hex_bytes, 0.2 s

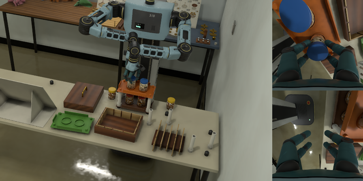R 54 1056 1810, 0 100 0, -20 0 -98, 33, tips 19 -25 131, 19 25 131, -19 24 131, -19 -25 131. L 65 1047 1651, 0 100 0, -65 0 -76, 33, tips 19 24 130, 19 -25 131, -19 -24 131, -19 24 130. Base. Camera 1247, 5 56 82, 100 -9 0

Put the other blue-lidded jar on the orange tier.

800800800800800800B2280080080080080080080080080080080080080380480C800800800B8480B8E28477F369F8947F36A58947F396188D800800800
